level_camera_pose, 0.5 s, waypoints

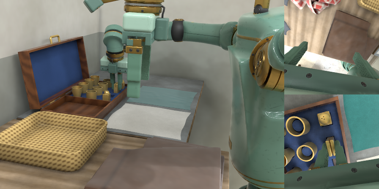R -84 366 1283, 5 98 20, 97 0 -25, 16. L 3 152 574, 0 100 0, 14 0 99, 110. Base. Camera 411, 2 29 96, 100 -5 0
R479592571505598520597500475016 L501538393500600500514500599110 B500500500

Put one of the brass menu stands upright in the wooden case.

R479593571505598520597500475010
